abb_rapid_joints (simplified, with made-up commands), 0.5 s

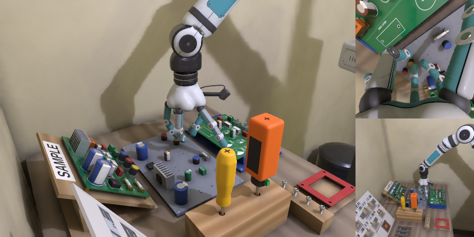R joints 4 47 90 0 42 -24, 651 -35 39, 0 0 -100, 94 35 0, 26, tips 0 -21 146, 112 -36 129, 12 17 146, -13 17 146, -113 -37 129. Torso joints 714. Base. Camera 790 604 420, -16 -88 -45, -98 19 -3
MoveAbsJ [3.5,47.3,89.9,0.0,42.5,-24.3], v10, fine, tool0;
g_MoveTo 26.3;
Set_thumb [0.0,-21.2,146.3];
Set_index [112.1,-36.3,129.4];
Set_middle [12.0,16.8,146.1];
Set_ring [-12.9,17.4,146.3];
Set_little [-112.9,-36.9,129.1];
Set_torso [714.4];
Set_base [0.0,0.0,0.0];

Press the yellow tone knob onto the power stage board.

MoveAbsJ [4.7,48.5,85.3,0.0,46.0,-33.5], v40, fine, tool0;
g_MoveTo 26.7;
Set_thumb [0.0,-21.3,146.3];
Set_index [112.5,-36.4,128.9];
Set_middle [11.9,16.4,145.7];
Set_ring [-12.8,17.1,146.3];
Set_little [-112.8,-37.0,129.2];
Set_base [-0.1,0.1,0.0];
